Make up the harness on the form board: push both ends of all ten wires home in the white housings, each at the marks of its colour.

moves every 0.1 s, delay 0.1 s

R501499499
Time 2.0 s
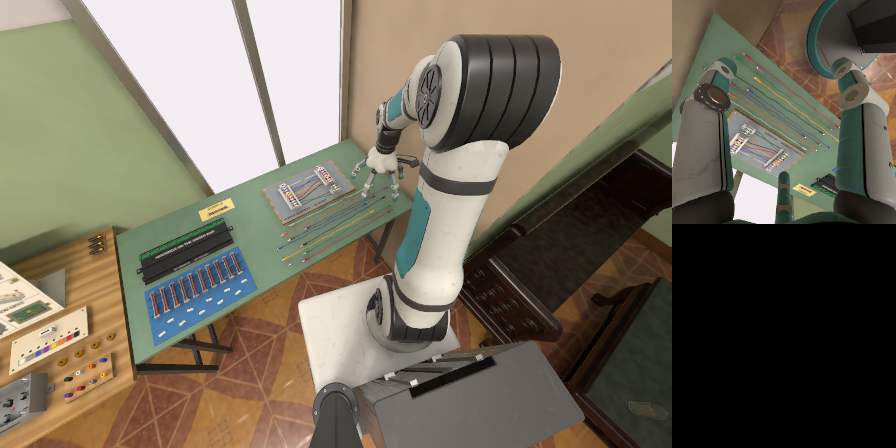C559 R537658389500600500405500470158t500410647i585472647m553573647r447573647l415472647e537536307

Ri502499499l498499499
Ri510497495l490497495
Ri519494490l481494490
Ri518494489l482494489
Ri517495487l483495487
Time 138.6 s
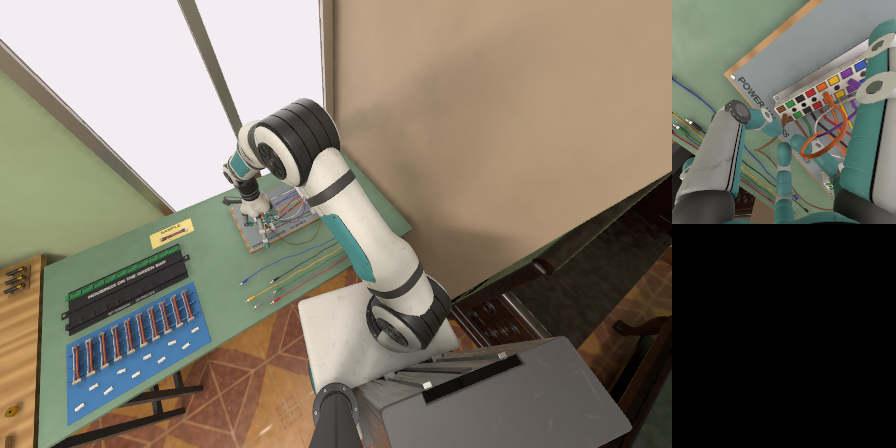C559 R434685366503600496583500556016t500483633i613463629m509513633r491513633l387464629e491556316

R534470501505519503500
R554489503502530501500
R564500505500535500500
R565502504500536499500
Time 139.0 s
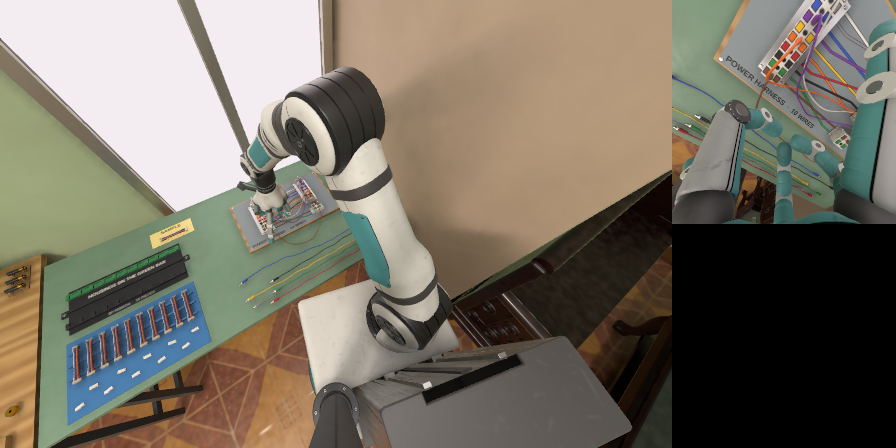C559 R454677368499600501598501520016t500483633i613463629m509513633r491513633l387464629e504545312

R564503503500536499500
R564502503500536499500
R565502503500536499500
R565503503500536499500
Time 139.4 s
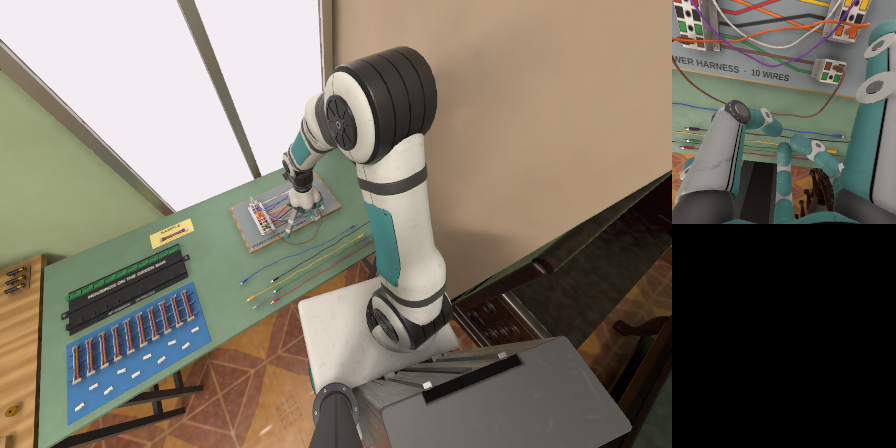C559 R482679370500600501594500465016t500483633i613463629m509513633r491513633l387464629e516540311

R563506504500535500500
R560510504500533500500
R552522503500526499500
R541533502500519499500
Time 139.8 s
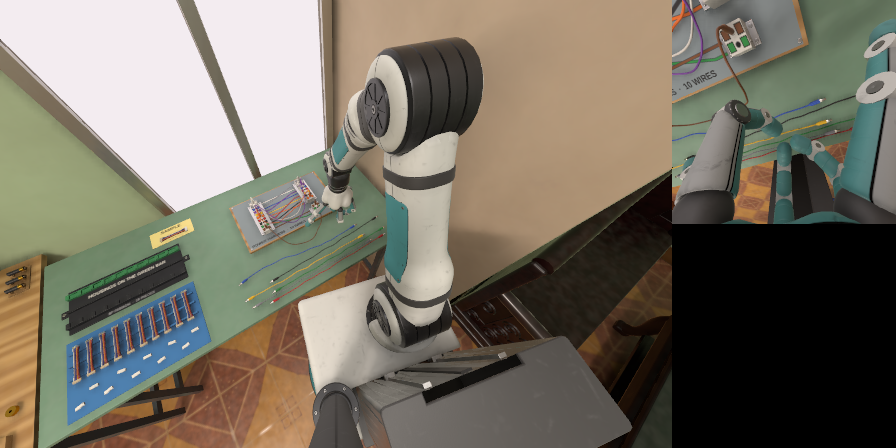C559 R507684372500600500567501426016t500483633i613463629m509513633r491513633l387464629e525539314

R529534501500514499500
R520527500500509499500
R510515500501504499500
R504505500
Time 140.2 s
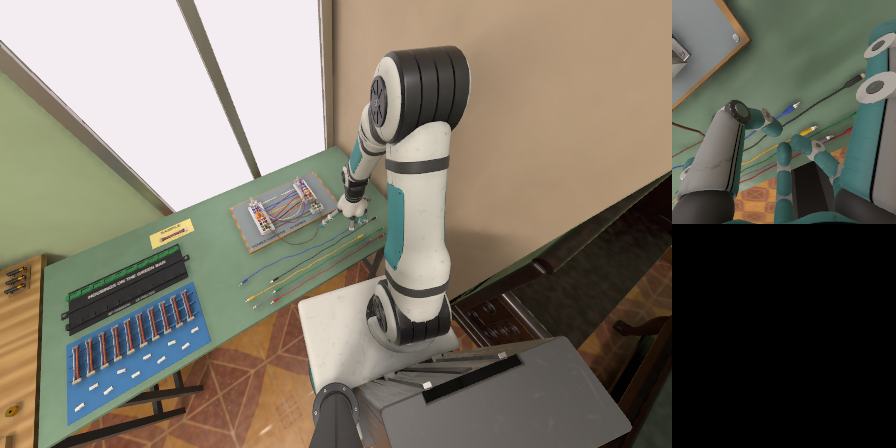C559 R516696372500600500555500416016t500483633i613463629m509513633r491513633l387464629e526544322

hold
hold
R500517499497498498500
R499534499494497497500
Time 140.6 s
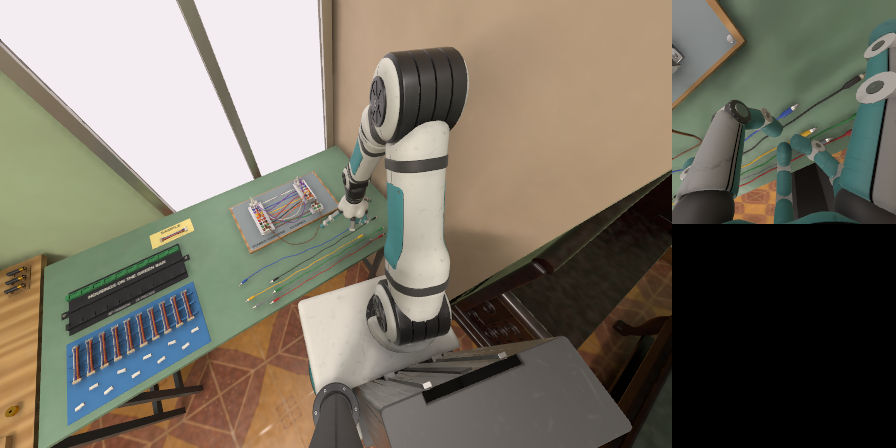C559 R516699372502600499556498417016t500483633i613463629m509513633r491513633l387464629e525547326

R499535500495498498500
R500524500498499499500
R501511499
hold
